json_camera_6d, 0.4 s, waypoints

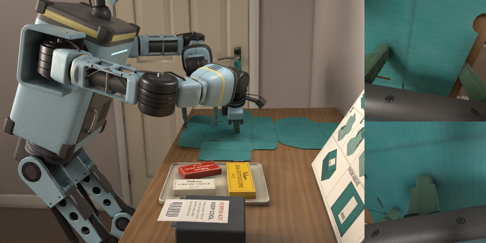R 187 28 1301, 13 75 65, -12 66 -74, 0. L 70 2 1415, 11 96 25, -98 5 20, 103. Base. Camera 390, -5 -96 -26
{"right": {"position": [0.187, 0.028, 1.301], "rotation": [0.985, -0.016, -0.173, -0.119, 0.660, -0.742], "gripper": 0.000}, "left": {"position": [0.070, 0.002, 1.415], "rotation": [-0.182, 0.269, -0.946, -0.978, 0.054, 0.204], "gripper": 0.103}, "base": [0.000, 0.000, 0.000]}

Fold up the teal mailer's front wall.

{"right": {"position": [0.188, 0.050, 1.307], "rotation": [0.984, -0.007, -0.179, -0.132, 0.648, -0.751], "gripper": 0.000}, "left": {"position": [0.084, 0.001, 1.413], "rotation": [-0.173, 0.269, -0.947, -0.974, 0.095, 0.205], "gripper": 0.100}, "base": [0.000, 0.000, 0.000]}
